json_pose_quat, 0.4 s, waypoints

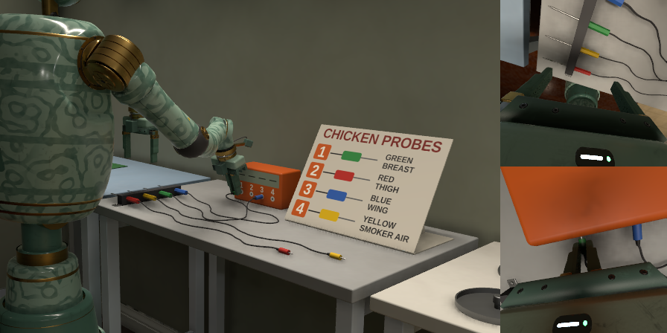R 623 -121 38, 33 -3 -94, -12 -99 -1, 11. L 404 79 152, 0 1 -100, 0 -100 -1, 110. Base. Camera -872 -1364 461, 77 61 -17, 62 -78 1
{"right": {"position": [0.623, -0.121, 0.038], "rotation": [0.007, 0.984, -0.060, 0.168], "gripper": 0.011}, "left": {"position": [0.404, 0.079, 0.152], "rotation": [0.003, -1.000, 0.000, 0.002], "gripper": 0.110}, "base": [0.000, 0.000, 0.000]}

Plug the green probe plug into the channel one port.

{"right": {"position": [0.636, -0.123, 0.039], "rotation": [0.008, 0.983, -0.061, 0.171], "gripper": 0.000}, "left": {"rotation": [0.000, -1.000, 0.000, 0.000]}}
